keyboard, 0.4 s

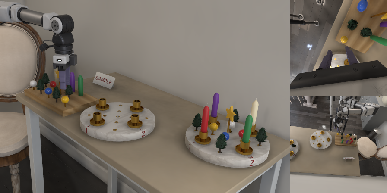R -281 442 1209, 1 100 -1, 8 1 100, 42. Base. Camera 575, 2 37 93, 100 -5 0

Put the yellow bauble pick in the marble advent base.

> a8 f24 w19 q7
